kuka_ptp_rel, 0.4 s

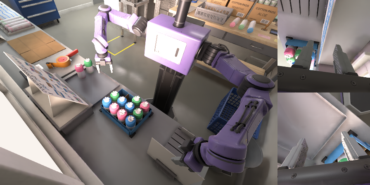R joints 153 85 23 132 -58 -100 33, 371 -318 169, 1 2 -100, -67 75 1, 75. L joints 105 47 77 60 -26 -111 -45, 609 329 271, -2 -33 -95, 100 -6 0, 45. Torso joints 775. Base. Camera 829 268 808, -53 -35 -77, -59 81 5

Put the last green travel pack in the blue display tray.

R: PTP_REL {A1 -9.16, A2 20.42, A3 16.18, A4 -6.19, A5 0.78, A6 -20.46, A7 -8.48}
L: PTP_REL {A1 -0.11, A2 0.06, A3 0.01, A4 0.05, A5 -0.10, A6 0.14, A7 -0.11}
SET_torso({t1 1.0})
